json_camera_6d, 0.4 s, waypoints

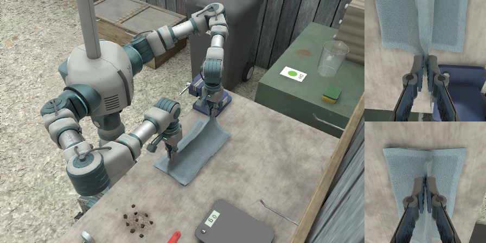R -37 121 1143, 5 73 69, -81 -38 45, 2. L 124 -36 1298, 5 72 69, -80 -39 46, 5. Base. Camera 1001, 0 -70 -72
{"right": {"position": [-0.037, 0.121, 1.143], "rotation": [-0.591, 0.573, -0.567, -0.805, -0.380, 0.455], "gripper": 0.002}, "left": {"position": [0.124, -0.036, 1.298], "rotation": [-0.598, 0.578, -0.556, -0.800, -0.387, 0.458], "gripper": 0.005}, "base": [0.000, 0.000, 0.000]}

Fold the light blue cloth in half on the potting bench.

{"right": {"position": [-0.070, 0.140, 1.201], "rotation": [-0.586, 0.579, -0.567, -0.807, -0.358, 0.469], "gripper": 0.000}, "left": {"position": [0.089, -0.018, 1.357], "rotation": [-0.592, 0.578, -0.561, -0.803, -0.368, 0.468], "gripper": 0.006}, "base": [0.000, 0.000, 0.000]}
